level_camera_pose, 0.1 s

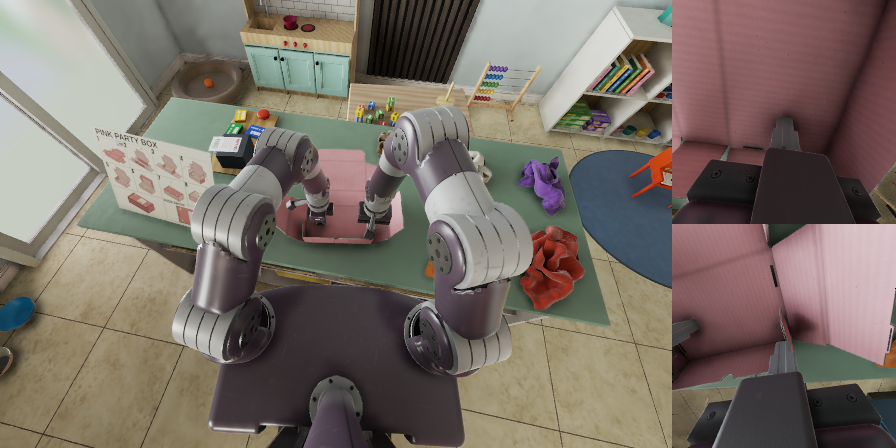R 112 759 392, 0 100 3, 100 0 -8, 0. L -55 828 451, 0 100 1, -8 1 -100, 0. Base. Head 3 62. Camera 843, 0 88 47, 100 0 0
R528690348500600503600500492000 L486707363500600501492501400000 B500500500 E500500

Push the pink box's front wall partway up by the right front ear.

R528687352500600501600500491000 L486710362500600500492500400000
